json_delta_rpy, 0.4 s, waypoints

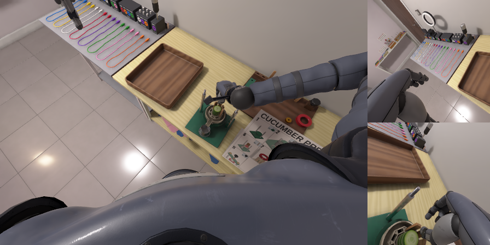R 445 -246 167, 8 -4 -100, 99 -9 8, 7, tips 15 31 124, 15 63 125, 7 43 71, -10 40 66, -21 39 59. L 560 170 524, 1 0 -100, -97 -26 0, 96, tips 15 12 123, 21 -106 124, 4 -106 125, -13 -107 122, -28 -104 102. Base. Head -12 66. Camera 108 -12 753, 40 -8 -91, -21 -98 0

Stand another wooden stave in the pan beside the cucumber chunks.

{"right": {"position": {"x": 6.3, "y": -139.2, "z": -7.2}, "rotation": {"roll": -5.8, "pitch": 2.0, "yaw": -13.1}, "grip": 0.08, "thumb": {"thumb_x": 0.1, "thumb_y": -0.2, "thumb_z": 0.0}, "index": {"index_x": -0.1, "index_y": 0.4, "index_z": 0.0}, "middle": {"middle_x": -0.7, "middle_y": 1.0, "middle_z": 3.1}, "ring": {"ring_x": -0.1, "ring_y": 0.4, "ring_z": 0.0}, "little": {"little_x": 0.3, "little_y": 0.0, "little_z": 0.0}}, "left": {"position": {"x": 0.0, "y": -0.2, "z": 0.1}}}
